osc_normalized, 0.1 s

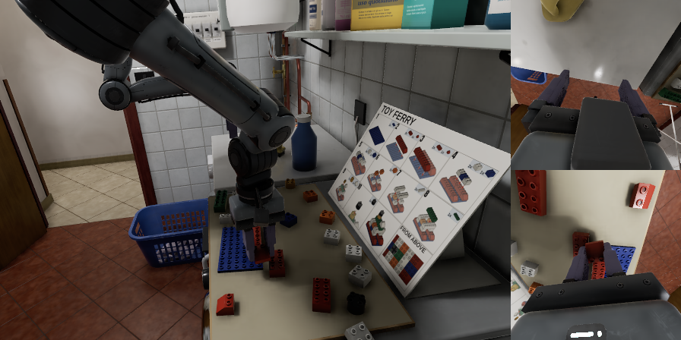R 277 -359 67, 0 0 -100, -99 -12 0, 30. L 293 260 137, 0 0 -100, 0 -100 0, 94. Base. Camera 205 -878 474, 13 91 -40, 98 -17 -7

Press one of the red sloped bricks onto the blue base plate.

[-0.016, 0.039, -0.011, 0.002, 0.005, -0.124, 1.00, 0.000, 0.000, 0.000, 0.000, 0.000, 0.000, -1.00, 0.000, 0.000, 0.000]
